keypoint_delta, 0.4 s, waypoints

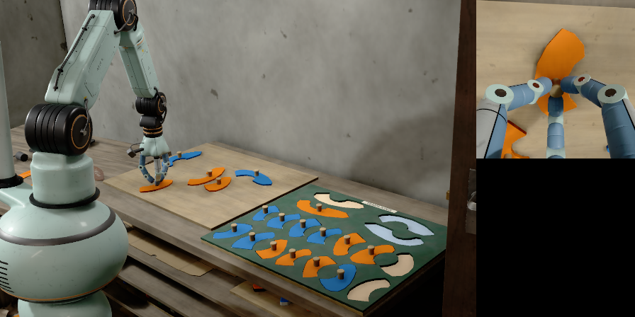R -308 780 1896, -4 100 1, -28 -2 96, 12, tips 0 -13 146, 13 7 146, -12 7 146. Base. Camera 817, -2 36 93, 100 6 0

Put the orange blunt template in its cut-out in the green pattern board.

R512468486496500511504500488t500507497i491495496m509494495
